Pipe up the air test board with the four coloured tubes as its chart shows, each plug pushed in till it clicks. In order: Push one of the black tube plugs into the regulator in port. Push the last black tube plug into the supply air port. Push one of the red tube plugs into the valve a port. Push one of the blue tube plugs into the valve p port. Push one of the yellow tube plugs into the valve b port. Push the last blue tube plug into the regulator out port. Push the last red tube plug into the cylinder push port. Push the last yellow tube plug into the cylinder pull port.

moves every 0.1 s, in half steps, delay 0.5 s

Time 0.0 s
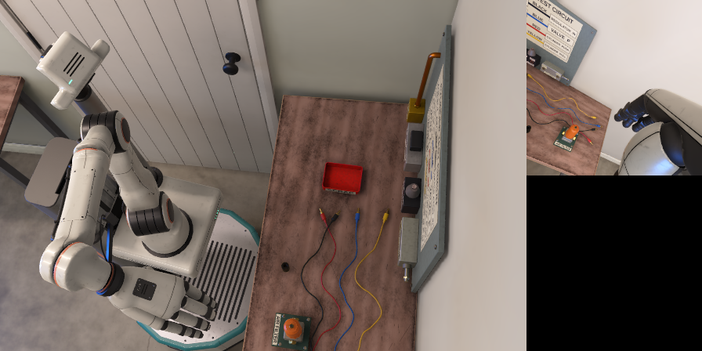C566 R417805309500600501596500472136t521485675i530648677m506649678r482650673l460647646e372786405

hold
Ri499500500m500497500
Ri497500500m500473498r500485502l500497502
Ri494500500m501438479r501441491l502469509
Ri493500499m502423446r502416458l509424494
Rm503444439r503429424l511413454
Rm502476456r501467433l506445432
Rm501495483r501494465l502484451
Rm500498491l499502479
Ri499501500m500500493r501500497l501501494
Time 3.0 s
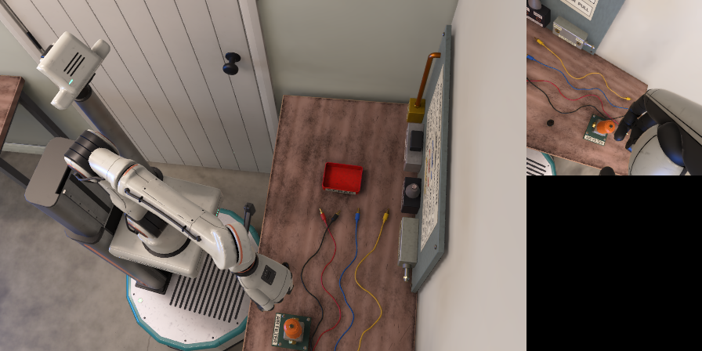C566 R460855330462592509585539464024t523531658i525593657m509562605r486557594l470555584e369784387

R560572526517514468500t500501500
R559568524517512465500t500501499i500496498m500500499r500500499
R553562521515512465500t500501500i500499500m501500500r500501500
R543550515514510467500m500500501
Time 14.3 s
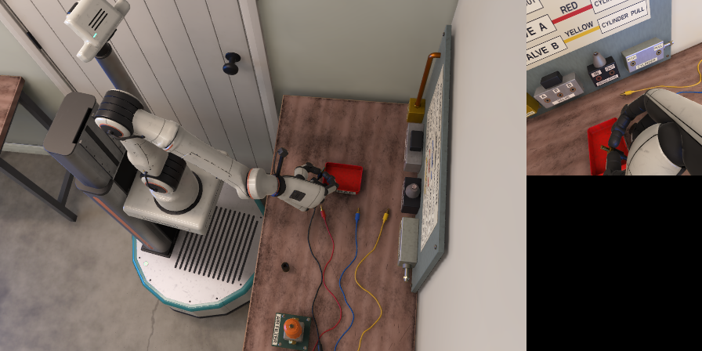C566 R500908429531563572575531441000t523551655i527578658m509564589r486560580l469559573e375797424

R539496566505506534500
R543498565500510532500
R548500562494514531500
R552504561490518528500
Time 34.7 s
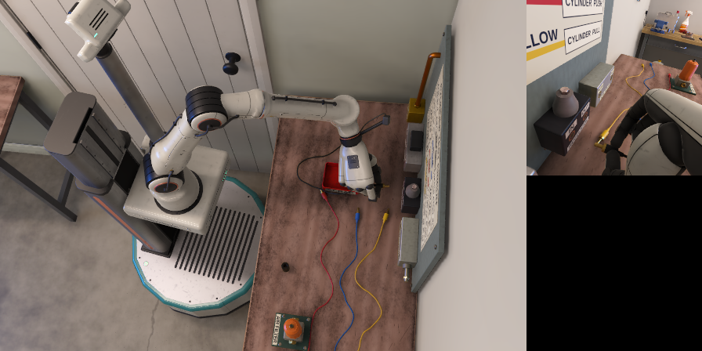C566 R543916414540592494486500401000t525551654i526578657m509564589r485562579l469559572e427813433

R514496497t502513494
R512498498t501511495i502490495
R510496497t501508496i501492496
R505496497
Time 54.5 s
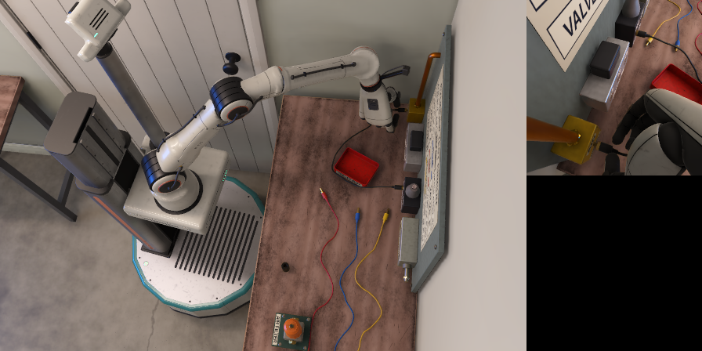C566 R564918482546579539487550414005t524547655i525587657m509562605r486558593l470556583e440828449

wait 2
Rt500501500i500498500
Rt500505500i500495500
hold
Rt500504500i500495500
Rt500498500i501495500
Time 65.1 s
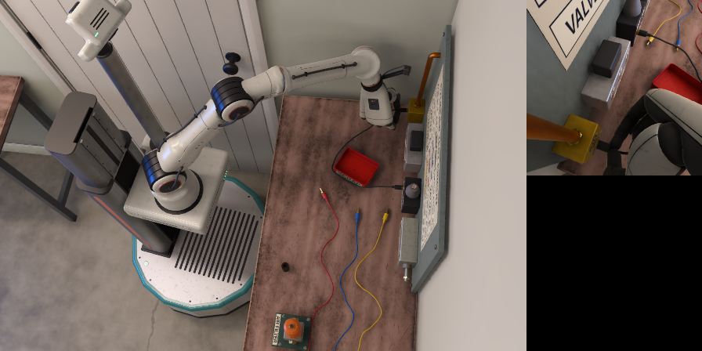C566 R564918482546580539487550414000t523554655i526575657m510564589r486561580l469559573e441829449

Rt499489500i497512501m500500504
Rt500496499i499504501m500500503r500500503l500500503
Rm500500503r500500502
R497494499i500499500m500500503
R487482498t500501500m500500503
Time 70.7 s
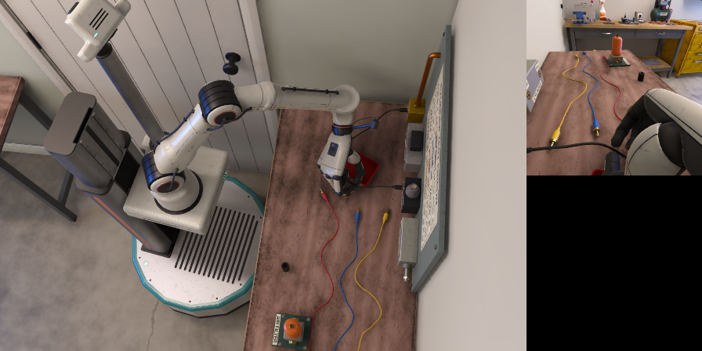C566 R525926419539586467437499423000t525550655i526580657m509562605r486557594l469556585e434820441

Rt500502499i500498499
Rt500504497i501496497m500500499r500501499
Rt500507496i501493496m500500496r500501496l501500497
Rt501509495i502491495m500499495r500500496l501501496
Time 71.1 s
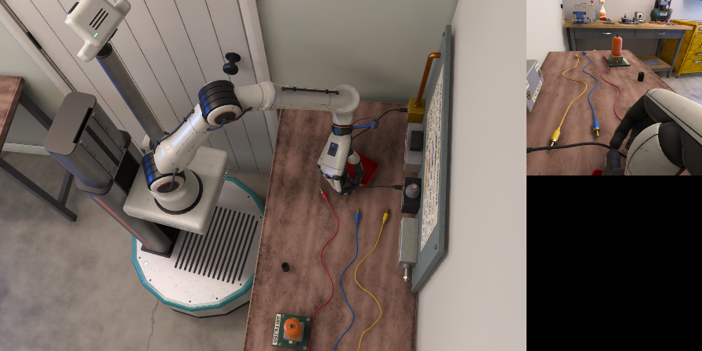C566 R525926419539586467437499423000t524555656i526575658m509562605r486557594l469556585e434820441

Rt501508496m500500495r500500496
Rm500500495r500500496l501501496
Rm500500496r500500496
R499488503505504504500m500500496r500501496l501501497
R502472512515510515500m500500496r500501496l500501497
R503460519522514522500m500500496r500501496l500501497
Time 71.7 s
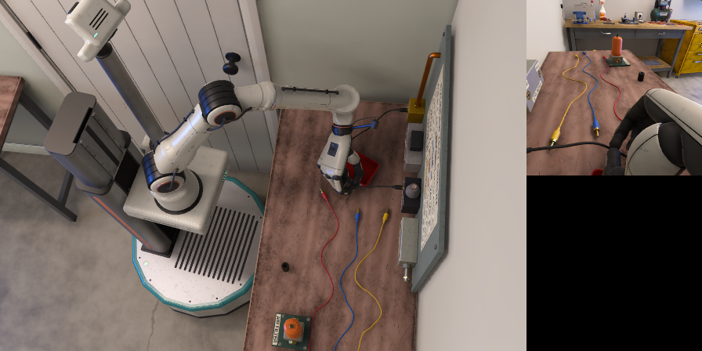C566 R525926419538586467437499423000t525556655i527574657m509562600r486557590l470557581e434820441

R506458519523514526500m500500496r499501496l500501497
R511462519522518522500m500501496r499501497l500501497
R515468524521522518500r499502498
R520480528517526514500m500502498r500502498l500501498
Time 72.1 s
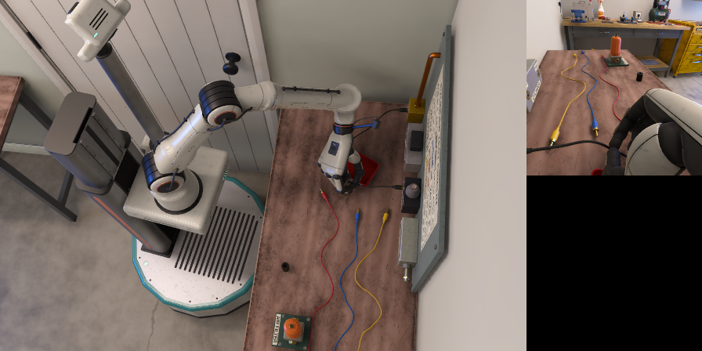C566 R525923420533589470434499425000t525555655i527574657m509562595r486558585l470558577e435820441

R523500529507528505500
R521518525499524498500r500502499
R512528518493516495500
R506524511492510493500
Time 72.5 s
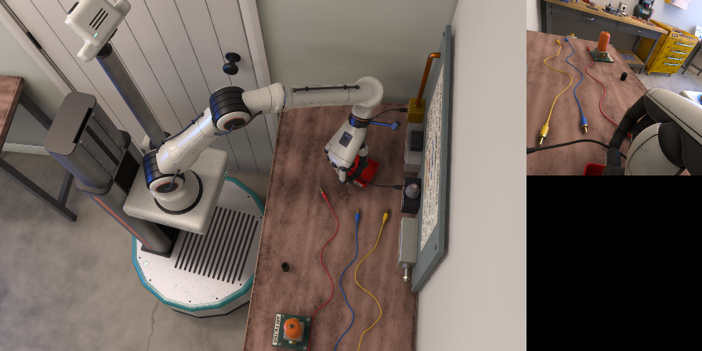C566 R527915426514597482424499435000t525556655i527574657m509563590r486559581l469559573e443828439

hold
hold
hold
Rt500506497i500495497m500499501r500500501l501499501
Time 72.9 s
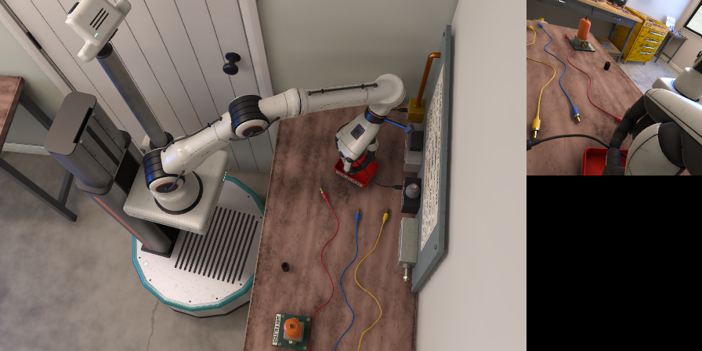C566 R531919432509597479413498450000t525556655i527574657m509564589r486561579l469560572e452840441

Rt500499498i499503498m500498507r500499502l502497504
Rt499491500i498513500m500495509r500498507l501498506
Rt500488500i498515500m500499508r500497508l501498507
Rt500489501i498513501m500500505l500499505
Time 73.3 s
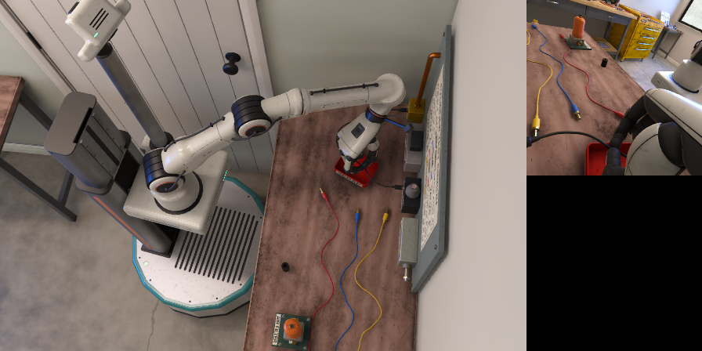C566 R532919432511597478413499451000t525556655i527574657m509564589r486561579l469560572e452841442

Rt500495500i499506500m500500503r500500503
Ri500501500m500500503r500500503l500500502
Rm500500503l500500502
R497492499500498500500m500500503r499500503l500500502
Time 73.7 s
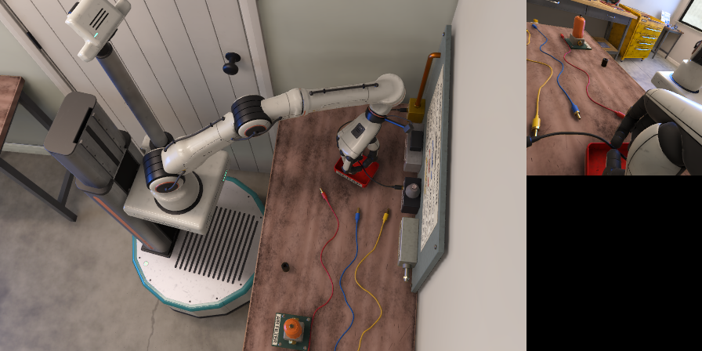C566 R532920432511597479413499451003t524548654i525585656m509560598r486559586l470557578e452841442

R497480499500496500500m500500503r500500503l500500502
R495474498500490500500m500501503r500499502
R490478499499482498500r500499502l501499501
R487484498499474498500l501499501
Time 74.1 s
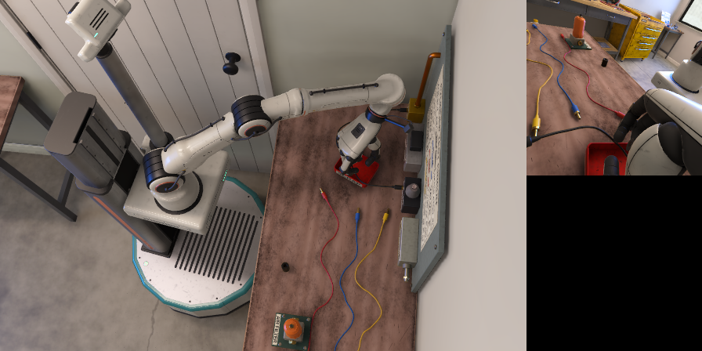C566 R532919432511597479413499451011t524543654i525590657m509561602r486558590l469556582e452841442

R484488500499468498500
R481492499499466498500
R479496500497466499500
R478498498498464501500
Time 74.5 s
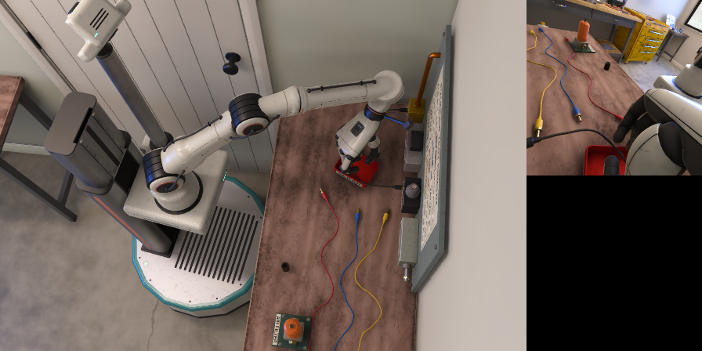C566 R531915432514597480419499442011t524543654i525590657m509562605r486557594l469556584e449836442

R478498498500464500500
R478498498499464498500
R478500498499466498500
R478502498500466500500
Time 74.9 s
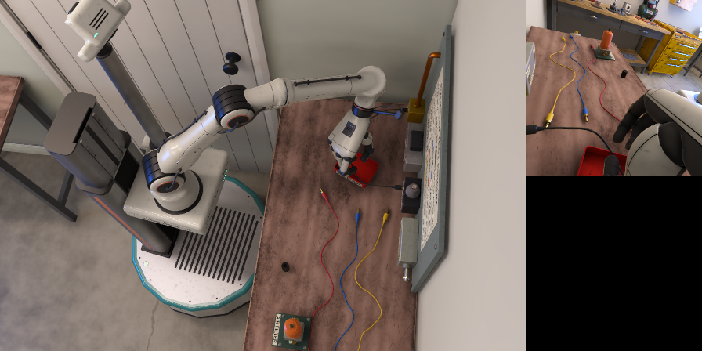C566 R528914432519597483435499424011t524543654i525590657m509562605r486557594l470555584e439825442

R479500500500466500500
R481500499499466498500
R480502497499464498500
R480502497501464497500
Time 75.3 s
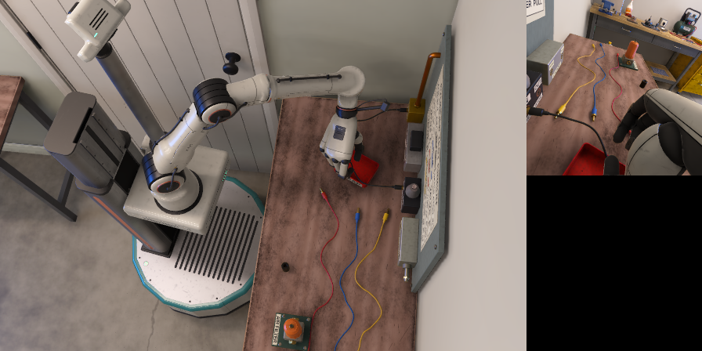C566 R524915432524597489461499408011t524543654i525590657m509562605r486557594l470555584e428815441

R480502497501466497500
R480502497500466500500
R481502499500466500500
R482502496501466497500
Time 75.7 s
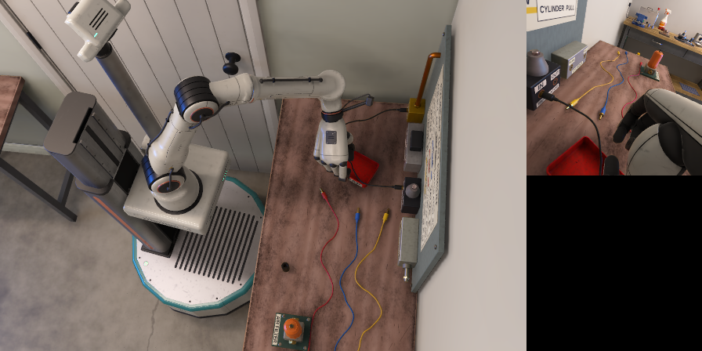C566 R520916433526596495484499401011t524543654i525590657m509562605r486557594l470555584e418808438

R482502496501466497500
R481502499500466500500
R481502499500466500500
R482504496501466497500
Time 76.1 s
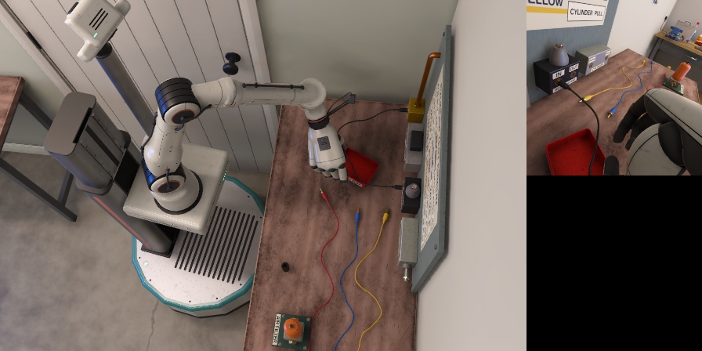C566 R516917433527596504515500401011t524543654i525590657m509562605r486557594l470555584e407803434

R482504496501464497500
R485504497502464499500
R485506497502464499500
R485506497502466499500
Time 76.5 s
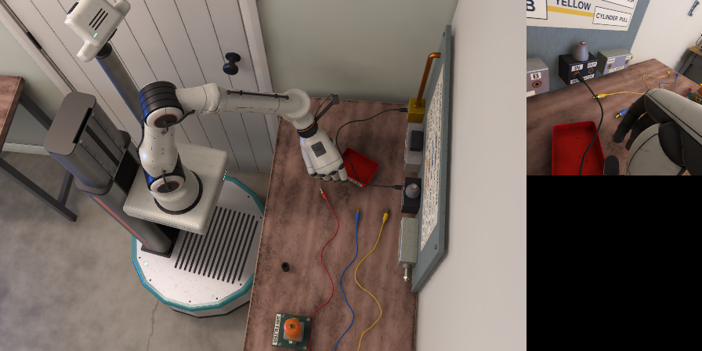C566 R513918434526596511538500407011t524543654i525590657m509562605r486557594l470555584e398800430

R486506499502468499500
R490506499501470497500
R494508497499474498500
R495510496500480500500
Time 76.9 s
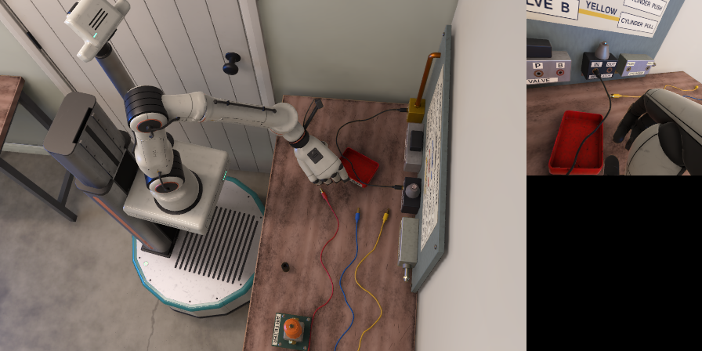C566 R509920434522596519565501424011t524543654i525590657m509562605r486557594l470555584e390798426

R497510499502486499500
R497506499502492499500
hold
R499500498
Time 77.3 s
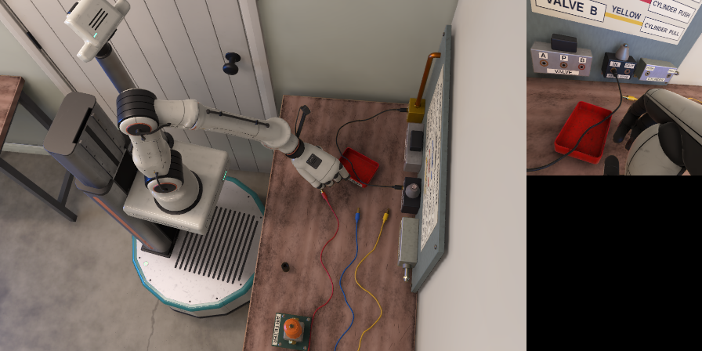C566 R507922434518596524579500438011t524543654i525590657m509562605r486557594l470555584e386798425

hold
hold
R508502510492500507500
R517506523485502510500
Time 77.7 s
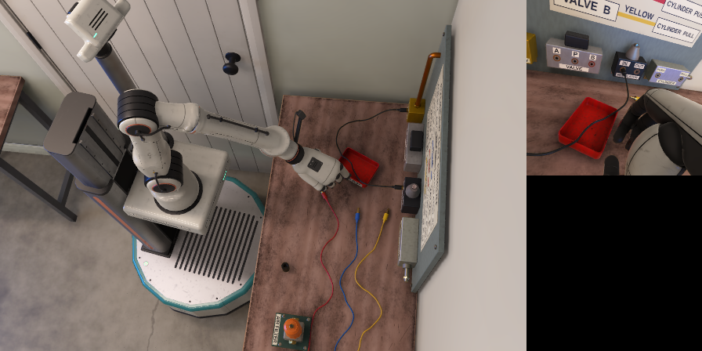C566 R507924434516595526583501444011t524543654i525590657m509562605r486557594l470555584e386798424

R521510530482502512500
R519512531480500513500
R516514530480500513500
R514520525482500512500
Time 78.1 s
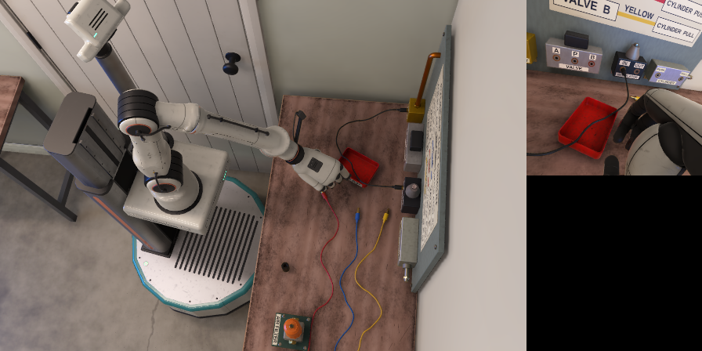C566 R507924435515596523583501444011t524543654i525590657m509562605r486557594l470555584e388798425

R509524513487500509500
R504526503492500507500
R499516498
hold
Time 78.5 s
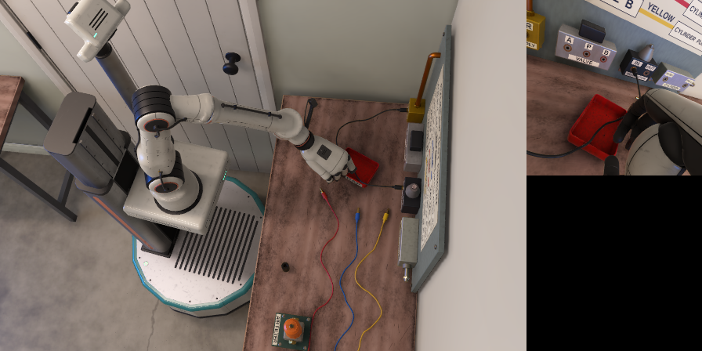C566 R511927441505600509582501443011t524543654i525590657m509562605r486557594l470555584e399800429

hold
hold
hold
Rt500503500i500497500
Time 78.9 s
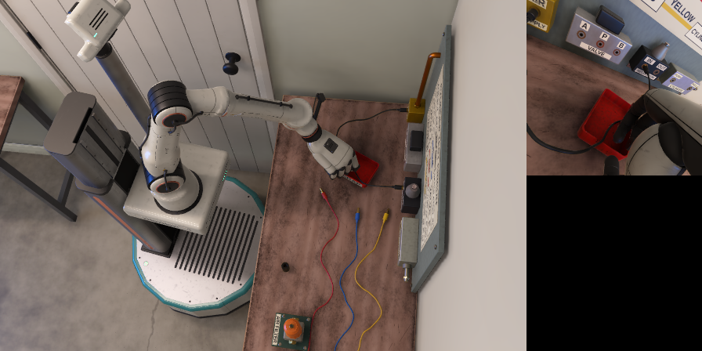C566 R512932442499600501582501443011t524543654i525590657m509562605r486557594l470555584e406802432

Rt500505500i500495500
hold
Rt500503500i501495500
Rt500502500i501495500
Rt500502500i501495500
Rt500503500i500495500
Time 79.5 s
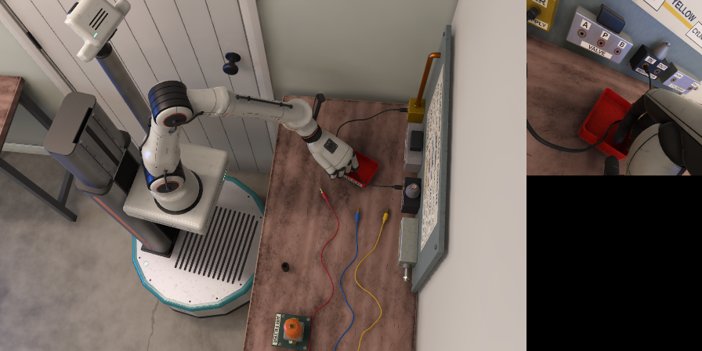C566 R512932442500600501582501443008t524546654i525588657m509562605r486557594l470555584e406802432

Rt500503500i500495500
Rt500504500i500495500
Rt500504500i501494500
Rt500504500i501494499
